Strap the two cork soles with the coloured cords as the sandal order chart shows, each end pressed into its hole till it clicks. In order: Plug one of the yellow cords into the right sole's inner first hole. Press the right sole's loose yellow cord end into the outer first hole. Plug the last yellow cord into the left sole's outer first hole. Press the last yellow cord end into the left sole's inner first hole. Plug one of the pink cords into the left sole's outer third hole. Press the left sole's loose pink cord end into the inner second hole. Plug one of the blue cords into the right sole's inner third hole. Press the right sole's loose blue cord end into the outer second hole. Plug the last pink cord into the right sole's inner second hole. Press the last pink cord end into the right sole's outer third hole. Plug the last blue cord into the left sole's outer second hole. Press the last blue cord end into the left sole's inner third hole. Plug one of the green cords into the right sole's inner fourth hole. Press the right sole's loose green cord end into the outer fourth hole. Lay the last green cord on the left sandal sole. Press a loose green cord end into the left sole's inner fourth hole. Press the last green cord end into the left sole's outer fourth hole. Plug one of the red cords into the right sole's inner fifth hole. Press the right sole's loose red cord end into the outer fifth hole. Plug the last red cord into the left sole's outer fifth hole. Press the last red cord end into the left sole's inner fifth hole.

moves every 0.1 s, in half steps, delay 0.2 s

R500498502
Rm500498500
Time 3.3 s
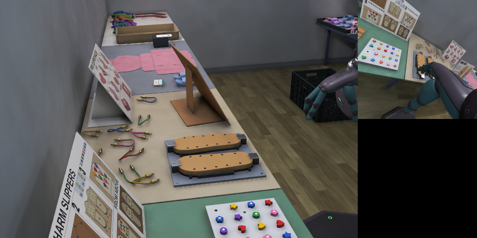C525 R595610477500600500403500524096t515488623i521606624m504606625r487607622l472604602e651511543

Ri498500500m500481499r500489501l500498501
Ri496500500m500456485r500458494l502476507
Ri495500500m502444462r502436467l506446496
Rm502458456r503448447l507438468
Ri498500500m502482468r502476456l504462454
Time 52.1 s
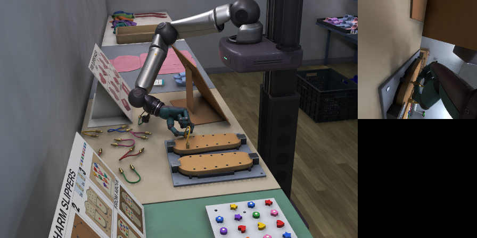C525 R499663561540553425589498546000t517535606i519555608m507545563r490542556l478541551e482588655

R499502506
R498502508
hold
R498504508
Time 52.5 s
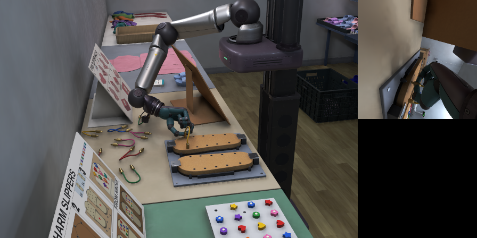C525 R499663561541553425588498547000t517535606i519555608m507545563r490542556l478541551e482588655

hold
R499506504
R500506500
R500506502
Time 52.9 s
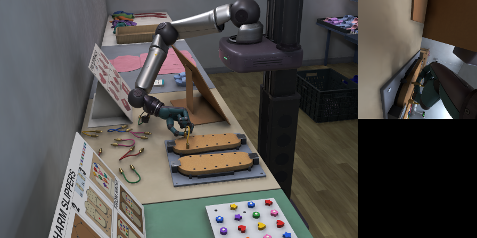C525 R499663562541553425588498547000t516535606i519555608m507545563r490542556l478541551e482588655

R499506504
hold
hold
hold
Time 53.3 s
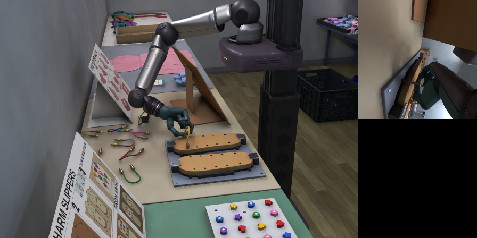C525 R499663562541553425588498547000t516535606i519555608m507545563r490542556l478541551e482588655

hold
R500504502t504518489i504483488r500501500l500501500
Ri504483487
hold
R500506502
hold
R502508502
hold
R500508502
R500506502
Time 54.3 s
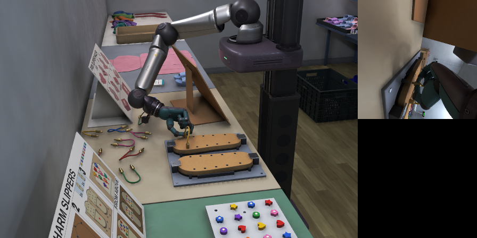C525 R499664562541553425588498547000t516535606i519555608m507545563r490543556l478542551e482588655

R502502500t504514492i503486491
Rt501505498i501495498
R502500500t500499500i500501500
R502492498t500497500i500503500
R505484497t500495500i499504500
R505476497
R504476499t500497500
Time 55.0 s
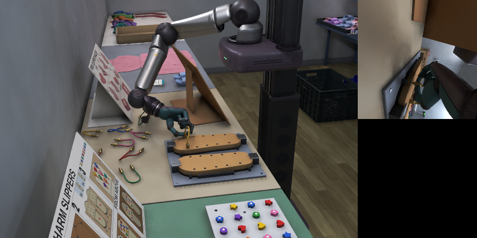C525 R499663562540553425589498546004t516533606i519557608m507545563r490543556l478542551e482588655

R502482500t501500500i500503500m500499502r500499502l500499501
Rt501502500m500499506l501498503
Rr500498506l501498506
R502498500t501505500i500494499m499499509r500498508l501498508
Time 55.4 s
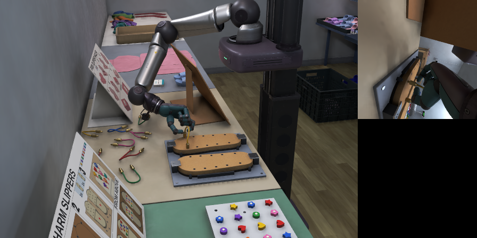C525 R499660561540553425589498546008t516529606i518561608m507544564r490542557l478541552e481586656

Rt501505500i500494499r500499507
Ri501495500l500500503
Ri501495500
Rt501497500i501495500
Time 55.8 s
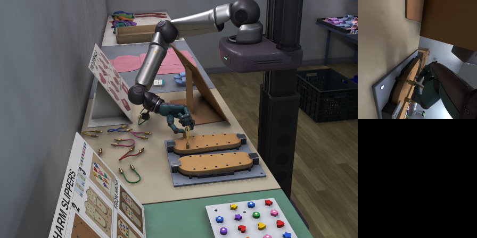C525 R499660561540553425589498546002t517534606i518558608m506543573r490540565l479539559e481586656

Ri500495500
Rt500497500i500495499
Ri501495499
Rt500502500i501498499
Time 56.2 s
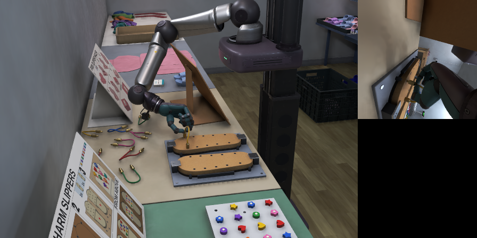C525 R499660561540553425589498546000t518533606i519552608m506543574r490540566l478539560e481586656

Rt501509496i502493495m500501498r500500498l501500498
Rt501516492i502488490m500500497r500500497
R502502502t502513493i503488491m500500497l501500497
R501506504t502514493i503487491m500500497r500500497
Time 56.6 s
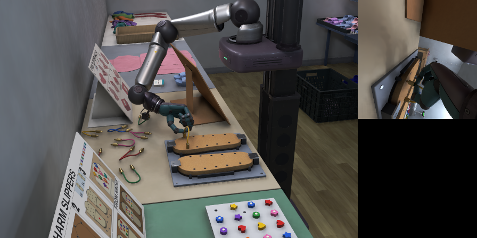C525 R499659561540553425589498546000t518534606i519551608m506543574r490540566l479539559e481586656

Rt502515492i503486490m500500497r500500497l501500497
R499510506t502517490i504484488m500500497
Rt502519488i504482486m500500497r500500497l500500498
R499512504t503520487i505482485m500500497l500500498
